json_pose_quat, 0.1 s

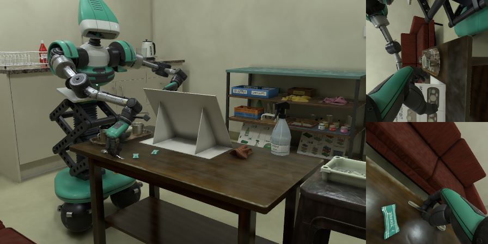R 664 -334 636, -13 -1 -99, -2 -100 2, 4, tips 15 38 125, 25 58 126, 7 57 126, -9 40 60, -21 40 54. L 529 166 762, 56 -37 -74, 56 83 0, 70, tips 15 -4 125, 24 -89 126, 6 -89 126, -10 -40 66, -22 -39 59. Base. Camera 1784 -1238 1092, -62 75 -22, 77 63 0
{"right": {"position": [0.664, -0.334, 0.636], "rotation": [0.007, 0.998, -0.010, -0.064], "gripper": 0.004, "thumb": [0.015, 0.038, 0.125], "index": [0.025, 0.058, 0.126], "middle": [0.007, 0.057, 0.126], "ring": [-0.009, 0.040, 0.060], "little": [-0.021, 0.040, 0.054]}, "left": {"position": [0.529, 0.166, 0.762], "rotation": [0.344, 0.275, 0.892, -0.103], "gripper": 0.070, "thumb": [0.015, -0.004, 0.125], "index": [0.024, -0.089, 0.126], "middle": [0.006, -0.089, 0.126], "ring": [-0.010, -0.040, 0.066], "little": [-0.022, -0.039, 0.059]}, "base": [0.000, 0.000, 0.000]}

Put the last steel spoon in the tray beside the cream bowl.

{"right": {"position": [0.662, -0.332, 0.634], "rotation": [0.004, 0.998, -0.009, -0.068], "gripper": 0.000, "thumb": [0.016, 0.048, 0.121], "index": [0.023, 0.051, 0.124], "middle": [0.006, 0.052, 0.124], "ring": [-0.010, 0.040, 0.058], "little": [-0.021, 0.041, 0.053]}, "left": {"position": [0.529, 0.166, 0.761], "index": [0.024, -0.090, 0.126], "ring": [-0.010, -0.040, 0.065], "little": [-0.021, -0.039, 0.059]}}
